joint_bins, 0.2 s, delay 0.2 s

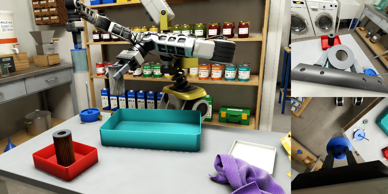R joints 118 22 -92 65 -69 109 -146, 501 -135 346, 0 0 -100, -20 98 0, 34. L joints 88 79 -77 133 46 -73 -112, 479 314 255, 83 12 -54, 14 -99 -1, 56. Torso joints 369. Base. Camera 759 1150 421, -43 -86 -28, -89 46 -5

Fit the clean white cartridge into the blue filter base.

128 128 128 128 128 128 128 0 131 104 132 124 136 128 121 106 128 128 128 128
